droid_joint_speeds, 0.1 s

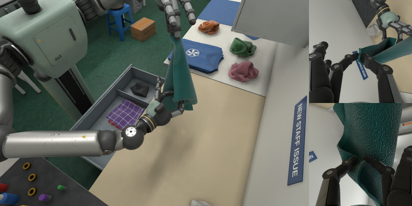R joints 89 38 -105 80 10 34 8, 701 11 1094, 23 97 -9, -96 25 16, 12, tips 0 -16 144, 23 97 134, 0 14 146, -23 98 133. L joints 114 32 -68 82 -71 9 101, 667 33 1330, 53 -62 -58, -37 45 -81, 0, tips 0 8 146, 23 -77 145, 0 -9 148, -23 -77 145. Torso joints 690. Base. Camera 832 -357 1592, -32 49 -81, 87 49 -4

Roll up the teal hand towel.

[-0.06, 0.02, 0.16, -0.01, -0.16, 0.04, 0.46, 0.90, 0.000, 0.000, 0.000, 0.000, 0.000, 0.000, 0.000, 0.000, 0.000, 0.000, 0.000, 0.000, 0.00, 0.00, 0.00, 0.00, 0.00, 0.00, 0.00, 1.00, 0.000, 0.000, 0.000, 0.000, 0.000, 0.000, 0.000, 0.000, 0.000, 0.000, 0.000, 0.000, 0.001, 0.000, 0.000, 0.00]
